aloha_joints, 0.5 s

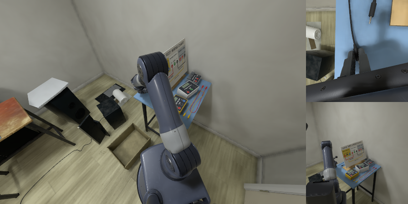R joints -12 53 78 -30 35 66, 637 54 25, 36 -22 -91, -53 -85 -1, 11. Torso joints 469. Base. Camera 14 135 687, 59 -15 -79, -25 -97 0
[-0.202, 0.917, 1.359, -0.521, 0.607, 1.157, 0.10, 0.469, 0.000, 0.000, 0.000]

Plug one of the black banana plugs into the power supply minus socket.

[-0.179, 0.851, 1.475, -0.274, 0.491, 0.613, 0.00, 0.469, 0.000, 0.000, 0.000]
